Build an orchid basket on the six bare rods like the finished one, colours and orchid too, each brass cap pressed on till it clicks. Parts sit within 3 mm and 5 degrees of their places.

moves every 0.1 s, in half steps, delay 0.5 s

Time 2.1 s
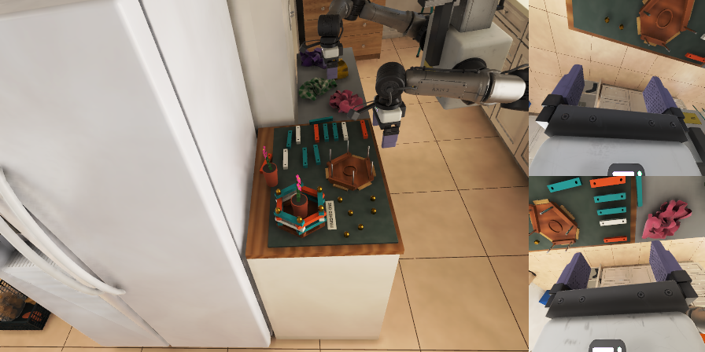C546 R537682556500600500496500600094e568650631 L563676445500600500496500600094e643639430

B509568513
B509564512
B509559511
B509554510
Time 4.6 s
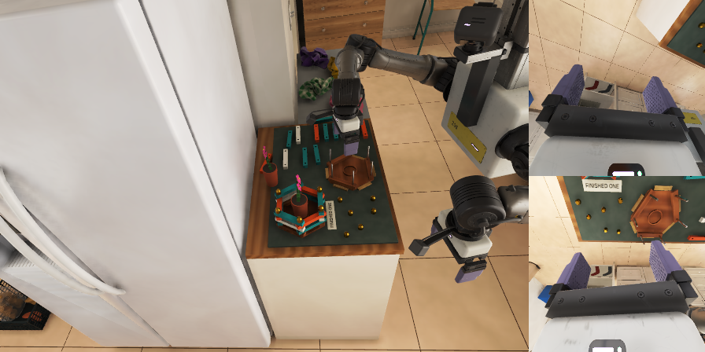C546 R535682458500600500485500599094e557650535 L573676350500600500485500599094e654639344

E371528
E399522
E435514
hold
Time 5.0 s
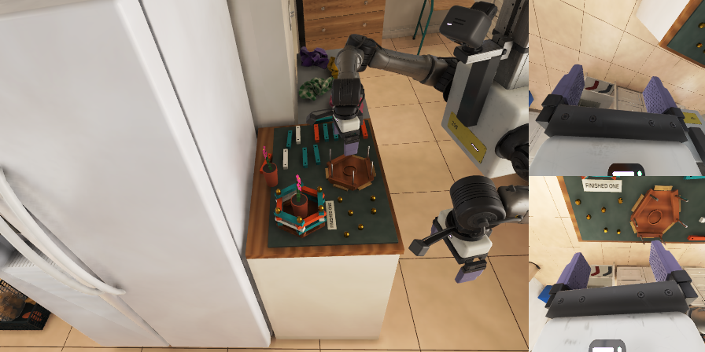C546 R535682458500600500485500599094e557650535 L573676350500600500485500599094e654639344

hold
hold
hold
hold
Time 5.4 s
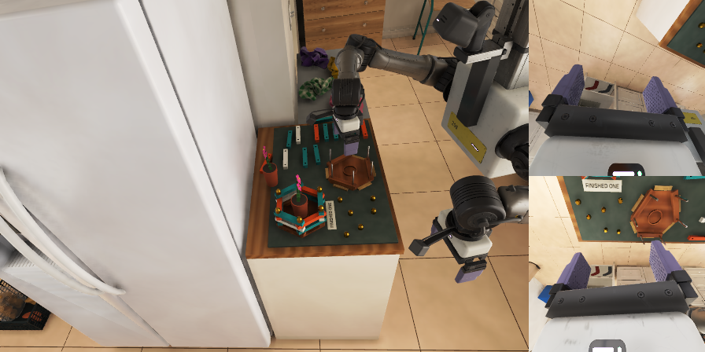C546 R535682458500600500485500599094e557650535 L573676350500600500485500599094e654639344

hold
R499504510500504500460
R500512522500510500460
R498524542500522500460
R498534561500532500500
R497544585500542500500
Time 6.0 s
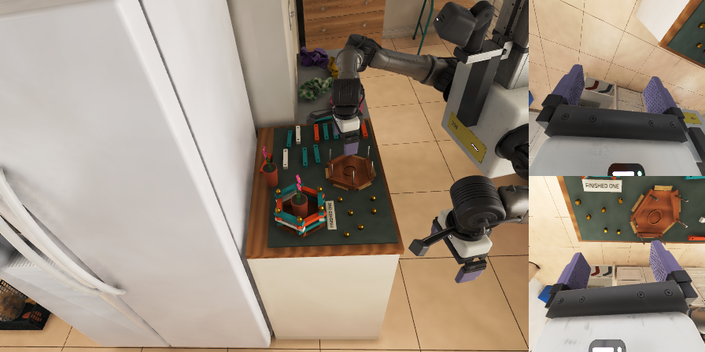C546 R535682458500600500485500599094e557650535 L573676350500600500485500599094e654639344

R496554603500550500460
R495560613500554498460e511520609
R496560615500556498464
R495560613500556500500
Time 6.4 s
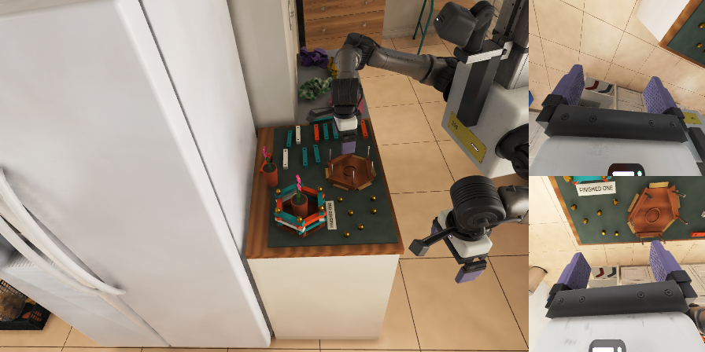C546 R534687465500600500500500600084e556652543 L573676350500600500485500599094e654639344

R498562615500558500500
R498562615502558500500
R496560615502558498500e539530591
R495560613500556500500e547528590
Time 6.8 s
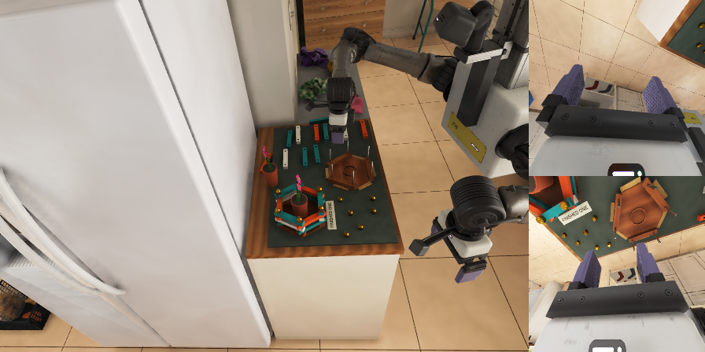C546 R534698488500600500536500593048e558656566 L573676350500600500485500599094e654639344

R496560615500556500500
R496562615500556500500
R495562613500556500500
R495562611500556500500
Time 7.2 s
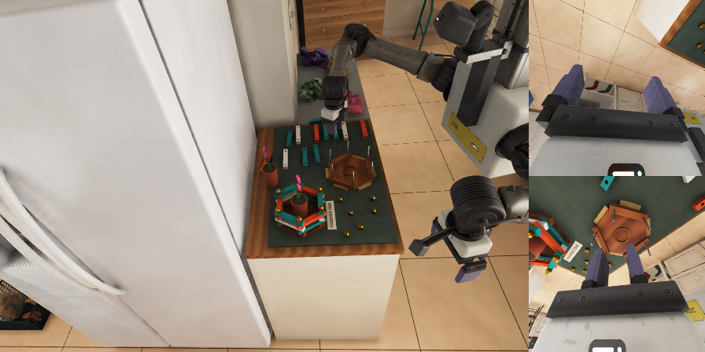C546 R533711511500600500571500570030e565663586 L573676350500600500485500599094e654639344

R497562607500554500500
R498564597502548500500e547530546
R498564581502540500500e540524536
R498560557500528500500e526522523
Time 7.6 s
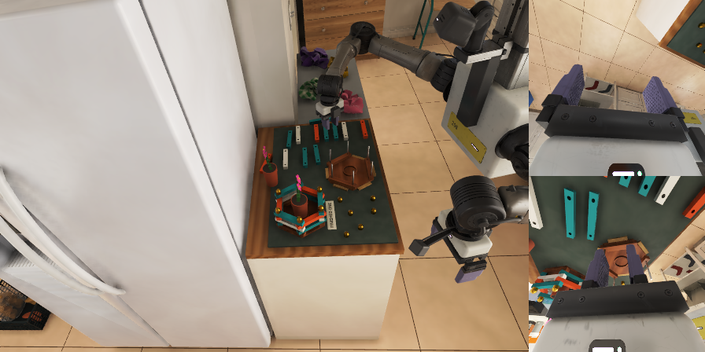C546 R532724535500600500593500537030e576671604 L573676350500600500485500599094e654639344

R497558534500516500500
R497544514500508500500
R498530504
hold
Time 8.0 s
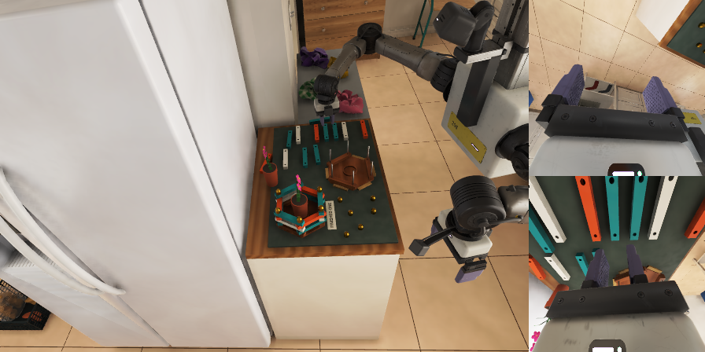C546 R531737555500600500600500502030e587678614 L573676350500600500485500599094e654639344

R500504500
hold
hold
R500508500
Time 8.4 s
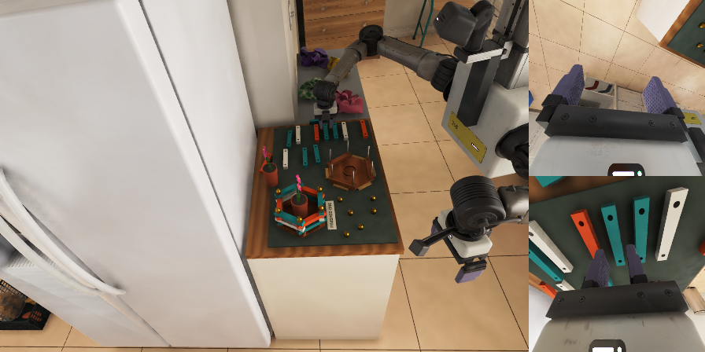C546 R531747560500600500600500494030e588682616 L573676350500600500485500599094e654639344

R500518502
R500530502
R500534500
R500530500
R500520500
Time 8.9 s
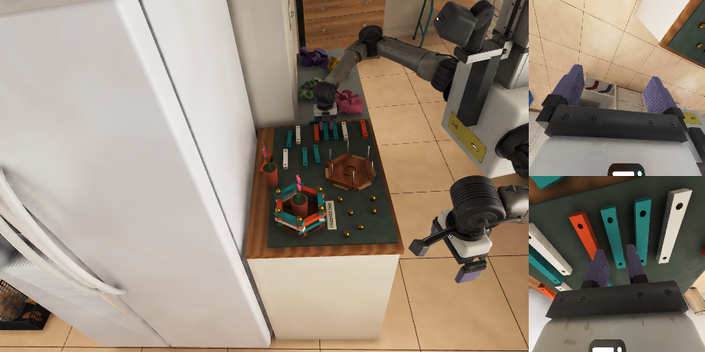C546 R531748560500600500600500494030e588682615 L573676350500600500485500599094e654639344

hold
R500502500
hold
hold
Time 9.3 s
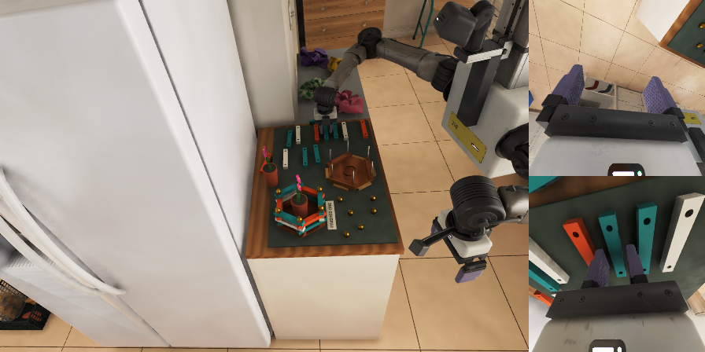C546 R531754560500600500600500494030e587684615 L573676350500600500485500599094e654639344

R500500500500500500481
hold
hold
hold
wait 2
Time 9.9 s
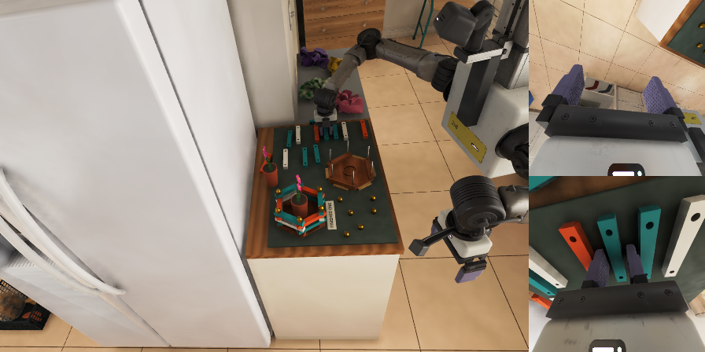C546 R531755560500600500600500494030e587685615 L573676350500600500485500599094e654639344

R500492500500500500493
R500480500
R503458492500496502504
R510436479500488500500
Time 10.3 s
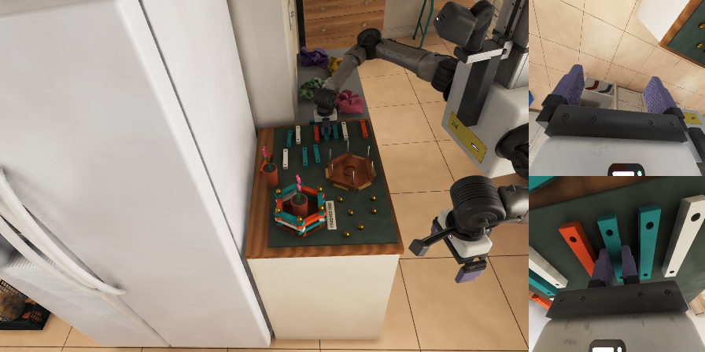C546 R531755560500600500600500494017e587685615 L573676350500600500485500599094e654639344

R524422455500472500500e495466492
R537422428500456500500
R549430407502442500500
R556440396502436498500
R559446391500434498500
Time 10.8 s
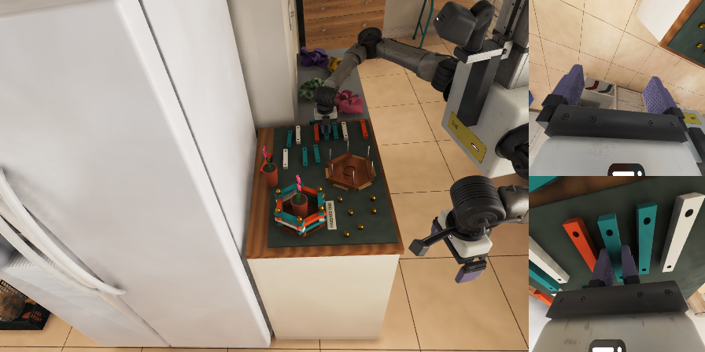C546 R532749559500600500600500496017e588682615 L573676350500600500485500599094e654639344

R559448389498434498500e450460443
R556456396500438500500e450460439
R549466405500442500500e451466437
R542486421500452498500e458480444
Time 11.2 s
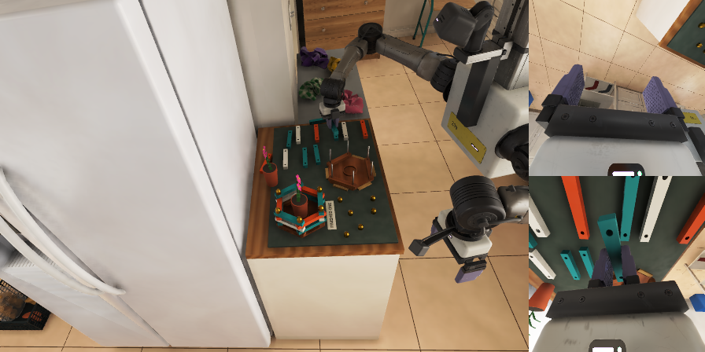C546 R540734544499600501596500529017e582675610 L573676350500600500485500599094e654639344

R532506440498464498500
R520522462498478500500
R508526483500488500500
R502522496
